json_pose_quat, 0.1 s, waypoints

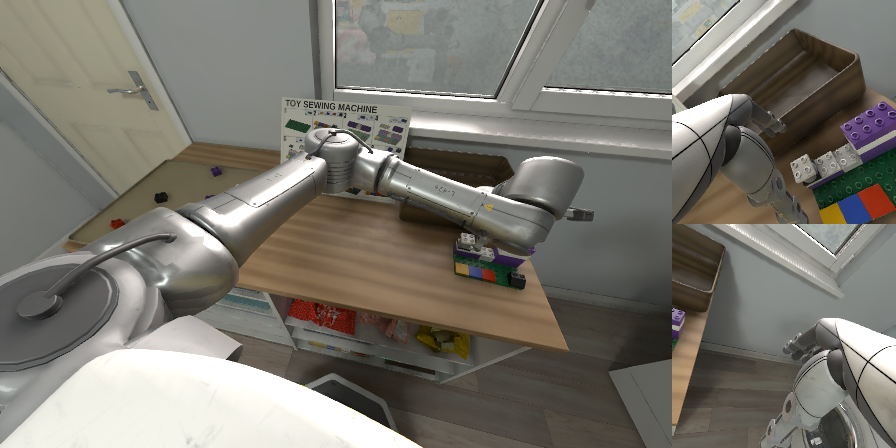R 463 -471 248, 0 0 -100, 97 -26 0, 104, tips 9 -10 133, 25 112 135, 7 113 135, -11 113 131. L 602 -142 113, -1 0 -100, -98 -18 1, 103, tips 9 10 133, 25 -108 136, 7 -111 135, -11 -44 71. Base. Head 24 48. Camera 126 29 534, 61 27 -74, 41 -91 0
{"right": {"position": [0.463, -0.471, 0.248], "rotation": [0.001, 0.793, 0.610, 0.000], "gripper": 0.104, "thumb": [0.009, -0.010, 0.133], "index": [0.025, 0.112, 0.135], "middle": [0.007, 0.113, 0.135], "ring": [-0.011, 0.113, 0.131]}, "left": {"position": [0.602, -0.142, 0.113], "rotation": [0.004, 0.767, -0.642, -0.002], "gripper": 0.103, "thumb": [0.009, 0.010, 0.133], "index": [0.025, -0.108, 0.136], "middle": [0.007, -0.111, 0.135], "ring": [-0.011, -0.044, 0.071]}, "base": [0.000, 0.000, 0.000], "head": [0.418, 0.837]}

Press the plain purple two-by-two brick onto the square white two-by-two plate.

{"right": {"rotation": [0.001, 0.791, 0.612, 0.000]}, "left": {"rotation": [0.008, 0.767, -0.642, 0.003], "gripper": 0.104, "index": [0.025, -0.113, 0.134], "middle": [0.007, -0.112, 0.135], "ring": [-0.011, -0.043, 0.071]}}
